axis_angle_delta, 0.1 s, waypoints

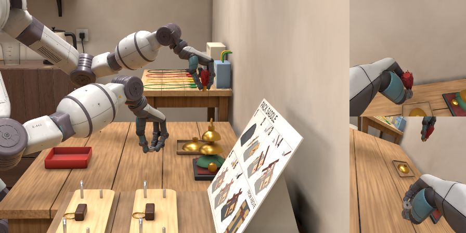R 627 -146 86, 0 1 -100, 83 56 0, 21, tips 21 36 153, 33 77 155, 9 76 155. L 856 112 254, 4 -40 -91, -100 -9 -1, 0, tips 22 -45 152, 24 -74 154, 9 -56 78. Base. Camera 492 -1942 590, 12 97 -22, 99 -12 0

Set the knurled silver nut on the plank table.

right position: -0.8 0.2 -4.9; rotation: 0.00 0.00 -1.00 2.5; gripper: 0.6; thumb: 0.1 1.1 -0.3; index: -0.2 -0.9 -0.3; middle: 0.0 -0.2 -0.1
left position: 0.0 0.0 0.0; rotation: -0.01 0.01 -1.00 0.3; thumb: 0.4 -2.1 -0.8; index: 0.3 1.9 -0.7; middle: 0.0 0.0 0.0
base: 0.0 0.0 0.0
